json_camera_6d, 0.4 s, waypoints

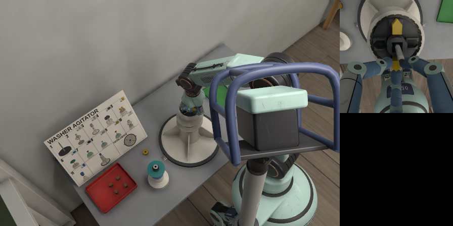R 104 -15 1348, 11 46 88, 98 -20 -2, 13, tips 0 -15 145, 13 7 145, -13 7 145. Base. Camera 1463, -5 -52 -85
{"arm": {"position": [0.104, -0.015, 1.348], "rotation": [-0.168, -0.866, 0.471, 0.980, -0.199, -0.017], "gripper": 0.013, "thumb": [0.000, -0.015, 0.145], "index": [0.013, 0.007, 0.145], "middle": [-0.013, 0.007, 0.145]}, "base": [0.000, 0.000, 0.000]}

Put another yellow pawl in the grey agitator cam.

{"arm": {"position": [0.102, -0.014, 1.351], "rotation": [-0.168, -0.866, 0.470, 0.980, -0.199, -0.017], "gripper": 0.000, "thumb": [0.000, -0.009, 0.142], "index": [0.006, 0.001, 0.141], "middle": [-0.008, 0.004, 0.143]}, "base": [0.000, 0.000, 0.000]}
